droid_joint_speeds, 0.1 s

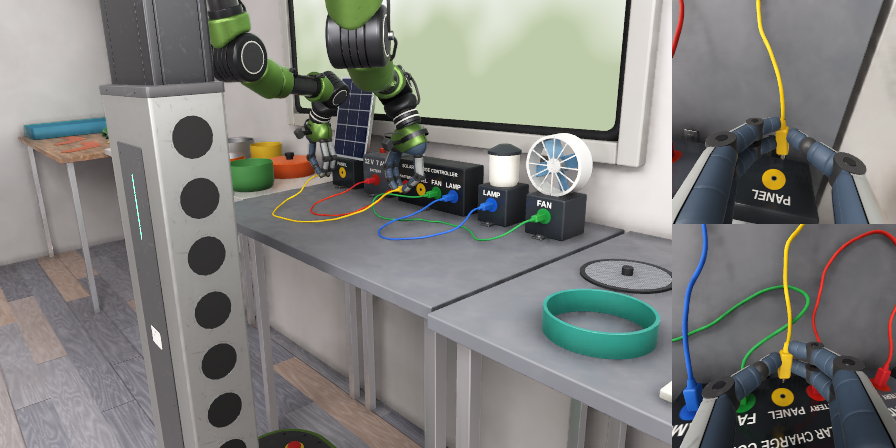R joints -39 17 63 -24 -93 -59, 459 59 66, -2 21 -98, -16 96 21, 5, tips 0 -10 143, 12 13 146, -12 12 147. L joints 17 5 76 -36 -76 -97, 456 394 58, -2 -8 -100, -7 99 -8, 5, tips 0 10 143, 12 -11 146, -12 -13 146. Torso joints 824. Base. Camera -437 -927 371, 55 78 -28, 81 -59 -5

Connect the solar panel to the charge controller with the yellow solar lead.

[0.04, 0.14, -0.30, -0.03, 0.22, -0.02, 1.00, 0.000, 0.000, 0.000, 0.000, 0.000, 0.000, 0.000, 0.000, 0.000, -0.03, 0.13, -0.22, 0.00, 0.10, 0.00, 1.00, 0.000, 0.000, 0.000, 0.000, 0.000, 0.000, 0.000, 0.000, 0.000, 0.000, 0.000, 0.000, 0.00]
